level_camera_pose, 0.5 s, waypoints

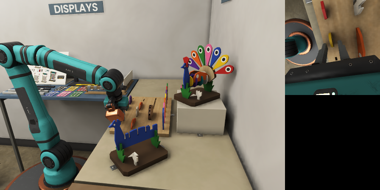R -134 459 913, 5 97 26, 99 0 -16, 30. Camera 1351, -1 35 94, 100 4 0
R466615478505597526599500484030

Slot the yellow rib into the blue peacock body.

R466615478505597526599500484000
